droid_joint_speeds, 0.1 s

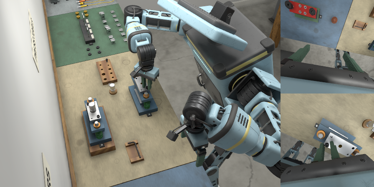R joints 115 36 -89 125 -85 90 -132, 366 -113 1019, 1 0 -100, 67 -74 0, 19. L joints 145 72 -93 109 112 -115 42, 376 398 1204, 0 0 -100, 0 -100 0, 110. Torso joints 458. Base. Camera 679 897 2060, -18 -67 -72, -95 30 -4

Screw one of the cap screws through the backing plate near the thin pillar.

[-0.09, 0.01, 0.09, 0.03, -0.08, 0.06, -1.87, 0.82, 0.00, 0.00, 0.00, 0.00, 0.00, 0.00, 0.01, 0.00, 0.000, 0.000, 0.000, 0.00]
